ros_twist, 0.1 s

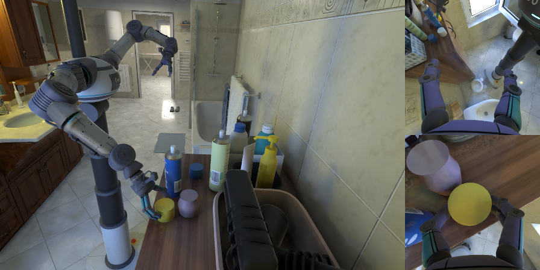R 372 -529 24, 63 -33 -70, -47 -88 0, 50, tips 0 -33 96, 8 27 97, -8 28 97. L 305 81 276, -22 -72 -65, -85 47 -23, 83, tips 0 50 96, 8 -49 97, -8 -49 97. Camera 436 -962 441, 6 90 -42, 100 -5 4

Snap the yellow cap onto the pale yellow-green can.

right_twist: {linear: {x: 0.000, y: 0.000, z: 0.000}, angular: {x: 0.00, y: 0.00, z: 0.00}}
right_gripper: {position: 0.033}
right_thumb: {thumb_x: 0.000, thumb_y: 0.071, thumb_z: -0.010}
right_index: {index_x: 0.000, index_y: -0.035, index_z: -0.010}
right_middle: {middle_x: 0.000, middle_y: -0.035, middle_z: -0.010}
left_twist: {linear: {x: 0.000, y: 0.000, z: 0.000}, angular: {x: 0.00, y: 0.00, z: 0.00}}
left_gripper: {position: 0.083}
left_thumb: {thumb_x: 0.000, thumb_y: 0.000, thumb_z: 0.000}
left_index: {index_x: 0.000, index_y: 0.000, index_z: 0.000}
left_middle: {middle_x: 0.000, middle_y: 0.000, middle_z: 0.000}
